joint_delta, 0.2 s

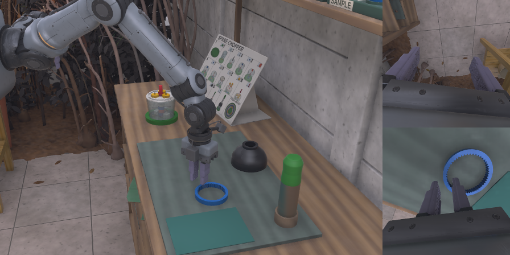R joints 39 134 -117 94 -20 29 -86, -116 -724 60, 0 0 -100, -55 -83 0, 25. L joints 63 -20 -10 40 -1 -106 23, 666 -11 140, 0 0 -100, 0 100 0, 94. Torso joints 734. Base. Camera -1105 -729 716, 89 3 -45, 3 -100 0

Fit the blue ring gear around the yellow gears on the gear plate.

R521475476489511482505500
